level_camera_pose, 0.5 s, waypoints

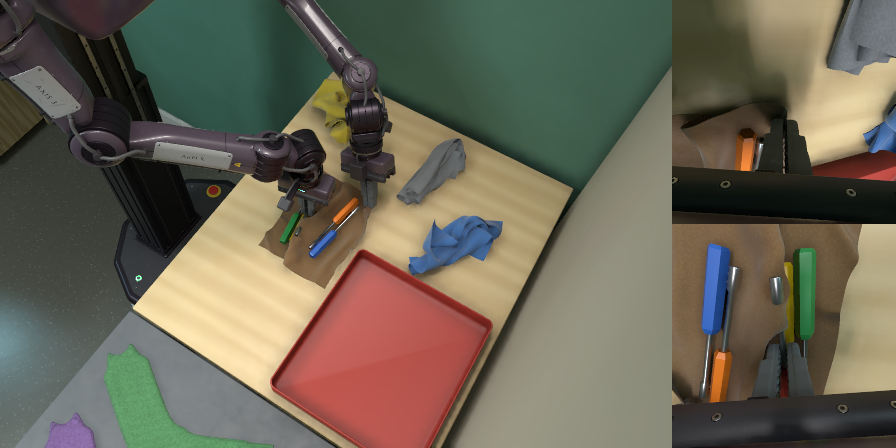R -37 1128 661, 1 100 -1, -94 2 35, 6. L 99 1133 685, 11 89 -44, 79 -34 -50, 2. Base. Camera 1957, 2 88 48, 100 -2 0
R491782415501600499406502535006 L525783421511589456579466450002 B500500500

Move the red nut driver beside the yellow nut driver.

R491782415501600499406502535016 L525783421511589456579466450000
